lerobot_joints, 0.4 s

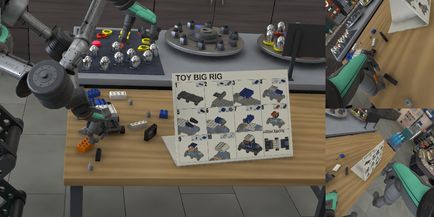R joints 79 39 -42 108 63 -101 35, 500 -131 416, 0 0 -100, 96 29 0, 36, tips 15 12 112, 15 82 114, 6 43 74, -10 40 66, -21 39 59. L joints 60 -2 -90 82 30 -115 134, 395 -68 52, 1 1 -100, -59 -80 -1, 5, tips 18 -32 106, 18 -61 107, 6 -43 75, -10 -41 66, -21 -39 60. Torso joints 302. Base. Camera 344 -1588 969, 14 88 -46, 99 -12 8
{"right_j1.pos": 78.8, "right_j2.pos": 39.0, "right_j3.pos": -42.1, "right_j4.pos": 108.1, "right_j5.pos": 63.1, "right_j6.pos": -101.1, "right_j7.pos": 35.1, "right_grip.pos": 38, "right_thumb_x.pos": 15.5, "right_thumb_y.pos": 11.5, "right_thumb_z.pos": 112.2, "right_index_x.pos": 15.2, "right_index_y.pos": 81.9, "right_index_z.pos": 113.5, "right_middle_x.pos": 6.0, "right_middle_y.pos": 43.5, "right_middle_z.pos": 74.3, "right_ring_x.pos": -9.7, "right_ring_y.pos": 40.2, "right_ring_z.pos": 65.9, "right_little_x.pos": -21.2, "right_little_y.pos": 39.0, "right_little_z.pos": 59.3, "left_j1.pos": 59.9, "left_j2.pos": -2.4, "left_j3.pos": -90.3, "left_j4.pos": 82.4, "left_j5.pos": 30.1, "left_j6.pos": -114.6, "left_j7.pos": 134.5, "left_grip.pos": 5, "left_thumb_x.pos": 17.8, "left_thumb_y.pos": -32.1, "left_thumb_z.pos": 106.2, "left_index_x.pos": 18.3, "left_index_y.pos": -60.9, "left_index_z.pos": 107.3, "left_middle_x.pos": 5.8, "left_middle_y.pos": -43.5, "left_middle_z.pos": 74.6, "left_ring_x.pos": -9.8, "left_ring_y.pos": -40.6, "left_ring_z.pos": 66.4, "left_little_x.pos": -21.4, "left_little_y.pos": -39.0, "left_little_z.pos": 60.0, "t1.pos": 301.9, "forward.pos": 0.0, "left.pos": 0.0, "turn_left.pos": 0.0}

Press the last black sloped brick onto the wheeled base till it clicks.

{"right_j1.pos": 78.7, "right_j2.pos": 39.1, "right_j3.pos": -42.1, "right_j4.pos": 108.1, "right_j5.pos": 63.1, "right_j6.pos": -101.0, "right_j7.pos": 35.1, "right_grip.pos": 38, "right_thumb_x.pos": 15.4, "right_thumb_y.pos": 11.5, "right_thumb_z.pos": 112.2, "right_index_x.pos": 15.3, "right_index_y.pos": 82.5, "right_index_z.pos": 113.2, "right_middle_x.pos": 6.1, "right_middle_y.pos": 43.5, "right_middle_z.pos": 74.4, "right_ring_x.pos": -9.8, "right_ring_y.pos": 40.6, "right_ring_z.pos": 65.7, "right_little_x.pos": -20.8, "right_little_y.pos": 38.6, "right_little_z.pos": 58.8, "left_j1.pos": 57.8, "left_j2.pos": -3.5, "left_j3.pos": -92.8, "left_j4.pos": 77.5, "left_j5.pos": 29.3, "left_j6.pos": -109.9, "left_j7.pos": 135.6, "left_grip.pos": 5, "left_thumb_x.pos": 17.5, "left_thumb_y.pos": -32.2, "left_thumb_z.pos": 106.6, "left_index_x.pos": 18.2, "left_index_y.pos": -61.1, "left_index_z.pos": 107.4, "left_middle_x.pos": 5.8, "left_middle_y.pos": -43.5, "left_middle_z.pos": 74.7, "left_ring_x.pos": -9.9, "left_ring_y.pos": -40.8, "left_ring_z.pos": 66.3, "left_little_x.pos": -21.4, "left_little_y.pos": -38.9, "left_little_z.pos": 59.6, "t1.pos": 302.4, "forward.pos": 0.0, "left.pos": 0.1, "turn_left.pos": 0.0}
